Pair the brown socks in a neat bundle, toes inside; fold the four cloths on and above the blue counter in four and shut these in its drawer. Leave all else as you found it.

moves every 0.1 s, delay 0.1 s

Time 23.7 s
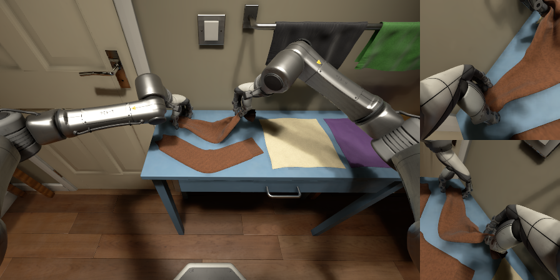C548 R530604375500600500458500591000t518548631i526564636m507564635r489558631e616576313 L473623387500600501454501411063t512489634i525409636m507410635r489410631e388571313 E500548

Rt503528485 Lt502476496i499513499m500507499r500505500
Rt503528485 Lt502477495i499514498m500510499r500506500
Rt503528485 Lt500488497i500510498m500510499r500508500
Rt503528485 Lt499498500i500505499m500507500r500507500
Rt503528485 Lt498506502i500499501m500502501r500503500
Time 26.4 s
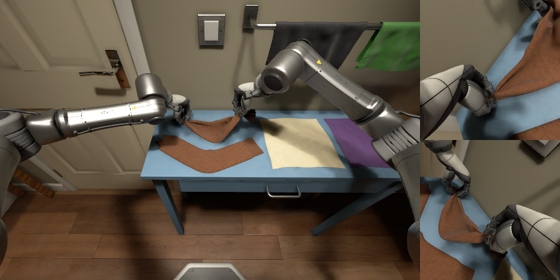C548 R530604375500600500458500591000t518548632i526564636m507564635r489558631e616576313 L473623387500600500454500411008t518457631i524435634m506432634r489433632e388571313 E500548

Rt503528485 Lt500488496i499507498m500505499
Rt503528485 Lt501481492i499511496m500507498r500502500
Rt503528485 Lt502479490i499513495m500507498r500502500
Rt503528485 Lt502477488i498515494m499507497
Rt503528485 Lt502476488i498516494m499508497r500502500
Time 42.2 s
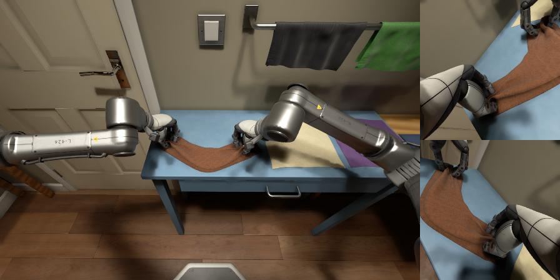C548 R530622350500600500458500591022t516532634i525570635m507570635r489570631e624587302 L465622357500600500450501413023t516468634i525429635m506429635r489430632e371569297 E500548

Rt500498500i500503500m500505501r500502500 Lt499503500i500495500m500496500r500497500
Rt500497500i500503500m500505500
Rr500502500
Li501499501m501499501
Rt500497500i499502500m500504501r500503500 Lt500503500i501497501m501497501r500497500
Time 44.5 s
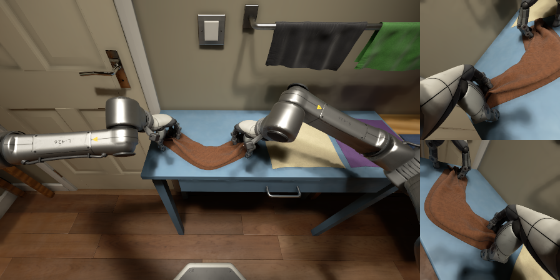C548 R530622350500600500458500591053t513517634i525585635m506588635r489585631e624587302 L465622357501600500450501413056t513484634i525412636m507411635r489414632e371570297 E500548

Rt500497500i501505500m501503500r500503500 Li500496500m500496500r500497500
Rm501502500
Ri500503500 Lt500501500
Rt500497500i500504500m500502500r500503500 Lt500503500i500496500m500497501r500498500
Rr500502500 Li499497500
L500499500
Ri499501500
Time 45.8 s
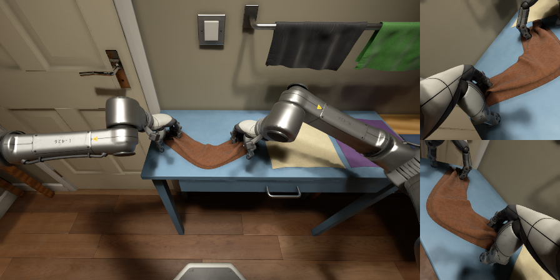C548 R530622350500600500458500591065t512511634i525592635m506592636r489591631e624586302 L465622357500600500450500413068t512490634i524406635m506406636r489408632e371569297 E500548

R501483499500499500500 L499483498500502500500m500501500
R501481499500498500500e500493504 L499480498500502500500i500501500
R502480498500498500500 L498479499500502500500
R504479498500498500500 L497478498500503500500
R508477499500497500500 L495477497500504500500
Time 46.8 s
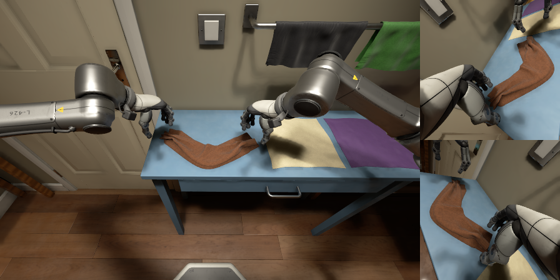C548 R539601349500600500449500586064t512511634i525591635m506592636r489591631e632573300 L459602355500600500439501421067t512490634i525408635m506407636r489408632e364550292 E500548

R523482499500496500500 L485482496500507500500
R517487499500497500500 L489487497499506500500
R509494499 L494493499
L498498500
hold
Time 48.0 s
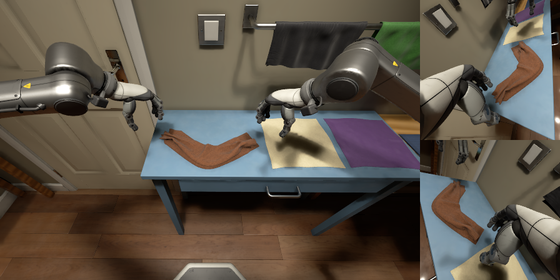C548 R549594349500600500443500582064t512511634i525591635m506592636r489591631e639567292 L452594354500600500429500429067t512490634i525408635m506407636r489408632e361542286 E500548

L501500502500510500500
L502501502500512500500t500501500m500499500r500499500
L502501503500514500500
L502502503500515500500t500501500i500499500r500499500
L502502504500516500500
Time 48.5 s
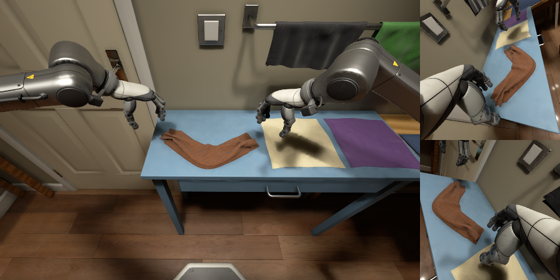C548 R549594349500600500443500582064t512511634i525591635m506592636r489591631e639567292 L453595355500600500417500444068t512491634i525407635m506407636r489407632e362541288 E500548

L503503504500518500500t500501500m500499500r500499500
L503503504500518500500
L503503504500518500500t500501500i500499500r500499500
L503503504500518500500t500501500
L504504504500518500500t500501500i500499500m500499500r500499500
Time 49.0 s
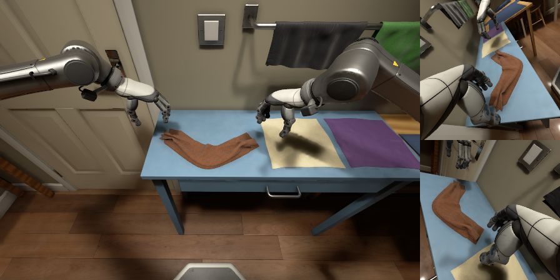C548 R549594349500600500443500582064t512511634i525591635m506592636r489591631e639567292 L454597358500600500404500473070t512492634i525406635m506406636r489405632e365543293 E500548

L504504504500517500500t500501500e513506517
Re497504502 L504504503500515500500t500501500i500499500r500499500
L504505503500514500500
R500500499 L503507503500514500500
L504508503500515500500
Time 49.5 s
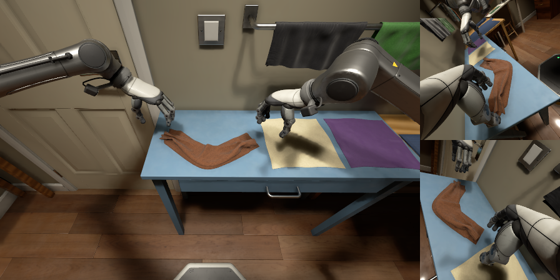C548 R549594349500600500443500582064t512511634i525591635m506592636r489591631e639568292 L456599360501600500400501503072t511493634i525405635m506405636r489404632e371547301 E500548

L505510503500515500500t500501500i500499500m500499500r500499500
L505511503500515500500
L505512503500515499500t500501500m500499500
L505512503500514499500t500501500
L505513503500513499500t500501500m500499500r500499500e518509515
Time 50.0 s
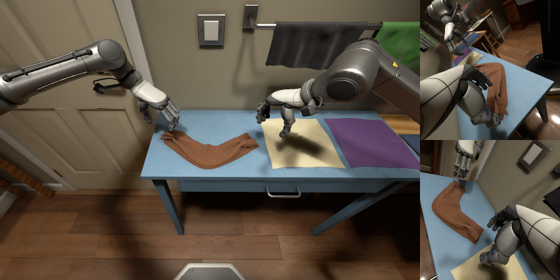C548 R549594349500600500443500582064t512511634i525591635m506592636r489591631e639568292 L458605362502600499405502530074t511494634i525404635m506404636r489403632e378553308 E500548

L505513503500513499500e517506514
L505512502500512499500t500501500i500499500e517509513
L505511502500511500500
L504510502500509500500m500499500
L503508501500507499500
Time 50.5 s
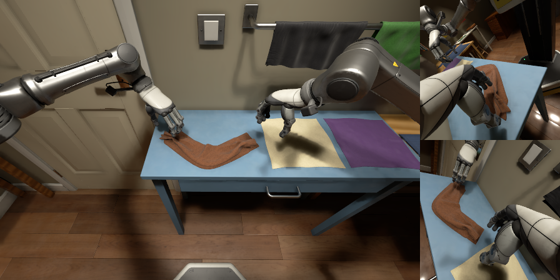C548 R549594349500600500443500582064t512511634i525591635m506592636r489591631e639568292 L461612364503600498414504551075t511495634i525403636m506403636r489403632e386558314 E500548

L502506500500506499500
hold
hold
L500499499
hold
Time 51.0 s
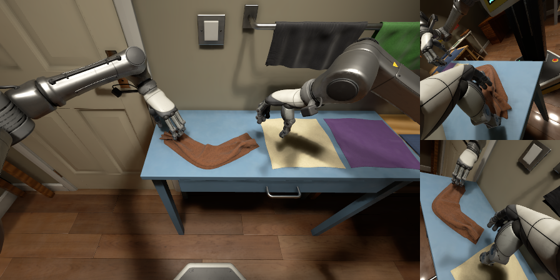C548 R549594349500600500443500582064t512511634i525591635m506592636r489591631e639568292 L462615365504600498419505558076t511495634i525403635m506403636r489403632e389560316 E500548

L500500499
L499503499
L499508499
L499511499
L499513499
L500512499
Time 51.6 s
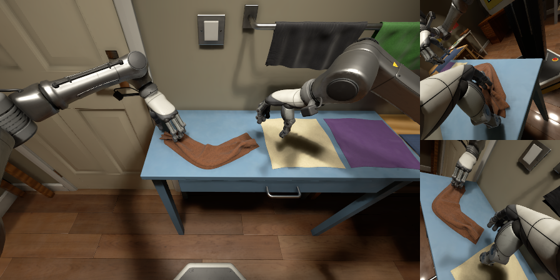C548 R549594349500600500443500582064t512511634i525591635m506592636r489591631e639568292 L462619365504600498419505558076t511495634i525403635m506403636r489403632e389562316 E500548

L500509499
L500506499
L500504498t500499500i499502500m500502500r500501500
Lt500498500m500501500r500504500
L501501498t500489500i499506500m500503500r500505500
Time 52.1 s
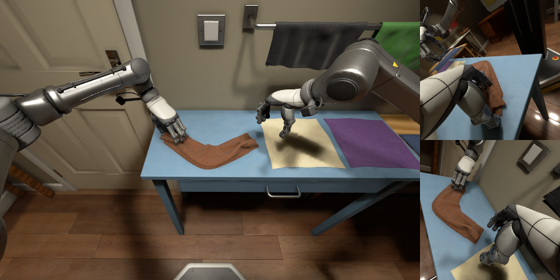C548 R549594349500600500443500582064t512511634i525591635m506592636r489591631e639568292 L462623365504600498419505558076t511495634i525404635m506403635r489403632e389565316 E500548

L502501497499500500500t501476499i499512500m500506500r500505500
L502501497t502472497i499515499m500509499r500504500
L501502497t502471494i499517498m500512498r500506500
L501501497t500483496i500513498m500511499r500506500
L501500497t498498499i500505499m500505500r500503500
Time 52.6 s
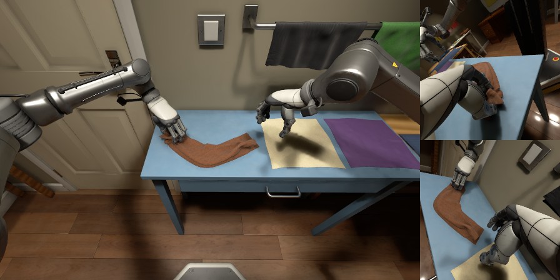C548 R549594349500600500443500582064t512511634i525591635m506592636r489591631e639568292 L463623364504600497419505558029t517464631i524422634m506415634r489412632e390565316 E500548

L501500498500500499500t497512503i501497501m500501501r500503500
L501500498t496521504i501490502m501496502r500500499
L502500497t497514503i501495502m501500502r500504500
Lt498509501i501494501m500499501r500501500
L501501497t499504500i501499500m500502500r500503500
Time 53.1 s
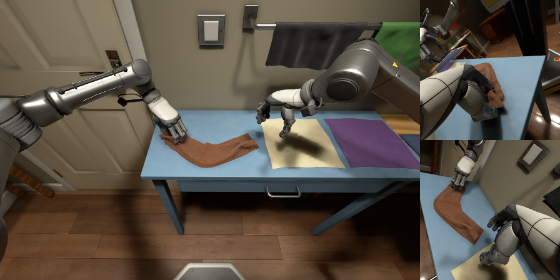C548 R549594349500600500443500582064t512511634i525591635m506592636r489591631e639568292 L465623363505600497419506558043t514477634i525419636m507418636r489417631e390565316 E500548

L502501497499500500500t499503500m500502500
L502501497t500500501i500502500r500502500
L502501497t500496500i499503500m500501500r500504500
L502502497500500499500t501481497i499510499m500504499r500506500
L502502497t503467491i498517496m500509498
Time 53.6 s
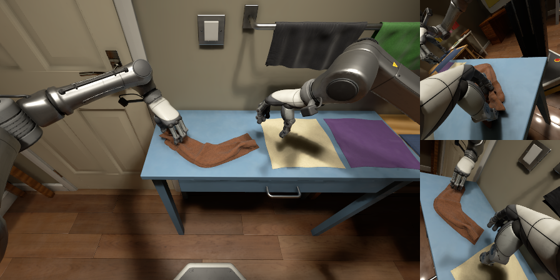C548 R549594349500600500443500582064t512511634i525591635m506592636r489591631e639568292 L466623363505600496419506558043t514479634i525421635m507421635r489421631e390565316 E500548

L502501497t504463487i498521494m500511497r500505500
L502500498t502475490i499517495m500511498r500506500
L502500498t500486495m500508499r500507500e503497503
L502500497499500499500t500488496i499513497m500506499r500506500e503497503
L501500497t497517506i500493502m500497502r500501500e503501502
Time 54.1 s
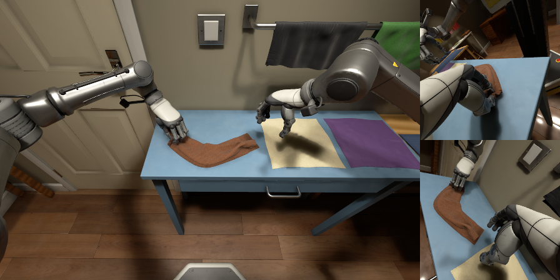C548 R549594349500600500443500582064t512511634i525591635m506592636r489591631e639568292 L467623362506600496419507558003t519452628i524433633m507433633r489431631e390565316 E500548

L501500497t497514505i500495502r500501500
L502500497t498503502i500500501m500500501r500503500
L502501497t501483495i499509498m500504499
L502501498t503471488i499515495m500508498
L501501498t503471486i498517493m499509497r500502500
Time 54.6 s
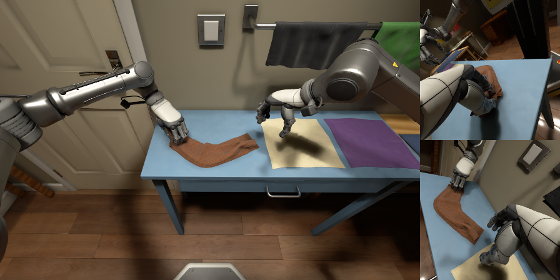C548 R549594349500600500443500582064t512511634i525591635m506592636r489591631e639568292 L468623361507600495419508558005t518456631i524434634m507434634r489434631e390565316 E500548

L501501498500500499500t502474487
L502501497t502474487i498517493r500502500
Lt503474486i499518493m500507497
L502500497t503474486m500508497r500502500
L502500497t503474486
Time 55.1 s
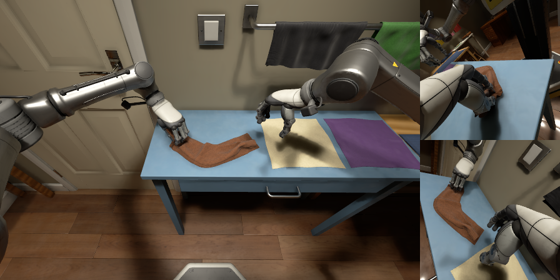C548 R549594349500600500443500582064t512511634i525591635m506592636r489591631e639568292 L469623360508600495419509558002t518453631i525434634m506436633r489437631e390565316 E500548

Lt503474486i497519493
Lt503473486
L500501499t503473486
Lt503473486m500509497r500501500
Lt503473486
Lt503472486
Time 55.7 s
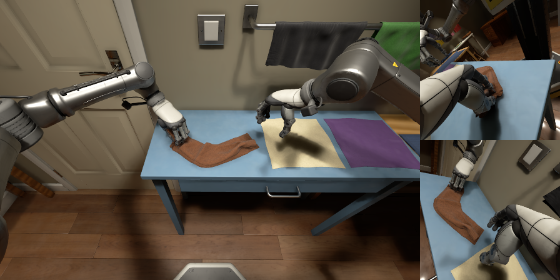C548 R549594349500600500443500582064t512511634i525591635m506592636r489591631e639568292 L469623360508600495419509558002t518453632i525434635m506437634r489439631e390566316 E500548

Lt503472485i497520492r500501500
Lt503472485m500509496
Lt503472485
Lt503472485
Lt503472485
Lt503472485
L501498498500500501500t503472485
L502495497501499502500t503472485
L503492496503498504500t503472485
L503488496504498504500t503472485
L504486496504498505500t503472485
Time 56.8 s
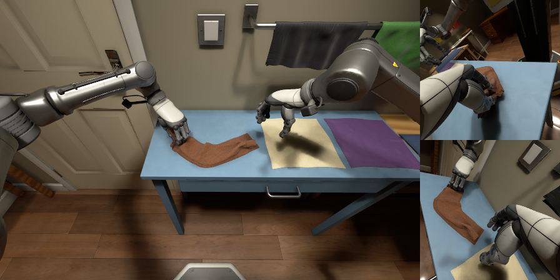C548 R549594349500600500443500582064t512511634i525591635m506592636r489591631e639568292 L470621359504600497418505557002t518453632i525434635m506437634r489439631e390564316 E500548

L505486496504498505500t503472485r500501500
L505487496503498505500t503472485m499510496
L503487496503498505500t503472485
L502489496503498504500t503471485m500510496
L502492497502499503500t503471485
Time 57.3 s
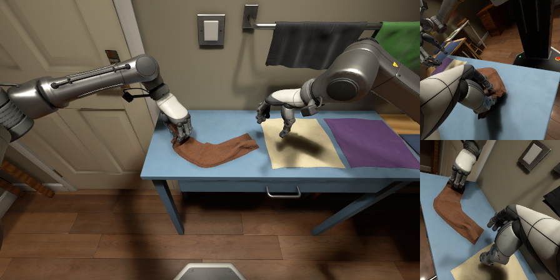C548 R549594349500600500443500582064t512511634i525591635m506592636r489591631e639568292 L472614358494600503416494554001t518453632i525435635m506437634r489440631e389558317 E500548

L501495498501499501500t503471485
Lt503471485i497521492
Lt503471485
Lt503471484r500501500
Lt503470484i497521491m499511496
Lt503470484
L502499498502500502500t503470484
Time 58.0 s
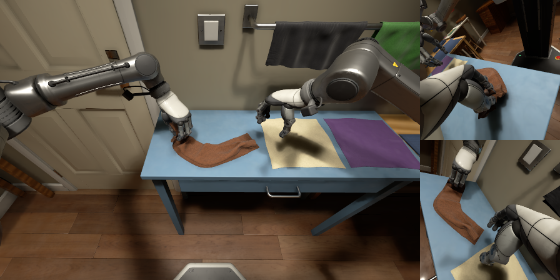C548 R549594349500600500443500582064t512511634i525591635m506592636r489591631e639568292 L473613357493600504415492552001t518453632i525435635m506437635r489441632e389556317 E500548

L505499496503500505500t504470484i496522491m500511495r500501500
L507499494504499507500t504469484
L509499493505499508500t504469484
L510499493506499509500t504469483
L510499492507498510500t504469483m499511495e514490509
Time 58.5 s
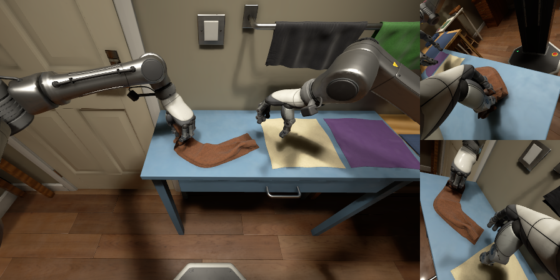C548 R549594349500600500443500582064t512511634i525591635m506592636r489591631e639568292 L475612356484598510416481551001t518453633i524435635m507438635r489442632e392554319 E500548

L510499492507498510500t504469483e514488509
L509500492506499510500t504469483
L509501492505499510500t504469483
L509502492505499509500t504469483
L509504492506499509500t504469483
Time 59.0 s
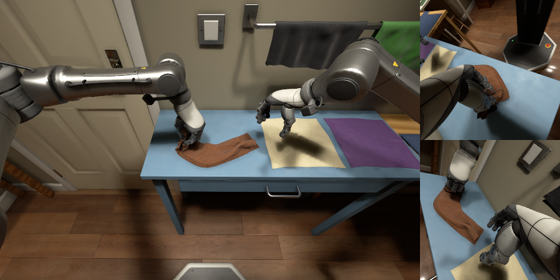C548 R549594349500600500443500582064t512511634i525591635m506592636r489591631e639567292 L480612353465592519420460546000t518453633i523435635m506439635r489442632e399549323 E500548

L510506492506499510500t504469483
L509507492506498510500t504469483i498522491r500501500
L508507493505498508500t504469483
L506506494504499506500t504468483
L504504495503500505500t504468483
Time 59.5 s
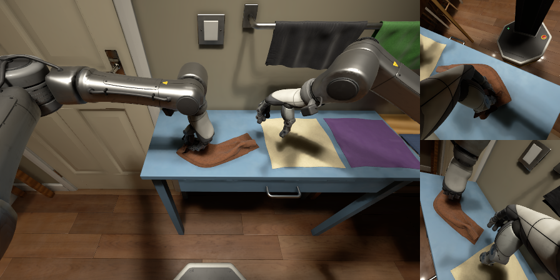C548 R549594349500600500443500582064t512511634i525591635m506592636r489591631e639568292 L484615350450582527428443539000t518454633i523435635m506439635r489443632e409548328 E500548

L502502496502500503500t504468483
Lt504468483i499522491
Lt504468483
Lt504468483
Lt504468482m500511495
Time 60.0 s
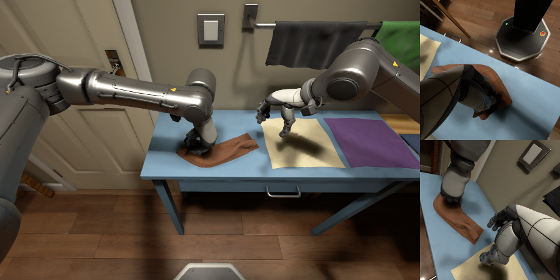C548 R549594349500600500443500582064t512511634i525591635m506592636r489591631e639568292 L485617348446579529430438537000t518454633i525436635m506439635r489443632e412548329 E500548

Lt504468482
L499500499t504468482
Lt504468483
Lt504468483
Lt504468483
Lt504467482
Lt504467482
Lt503471485i496520492m500510496
L499499498t501484493i497513495m500506497r500498500
L500499498t499502500i498504499m500500499r500495500
L501499497t499508501i499501500m500498500r500494500
L502498497t498509501i499500500m500497500r500495500
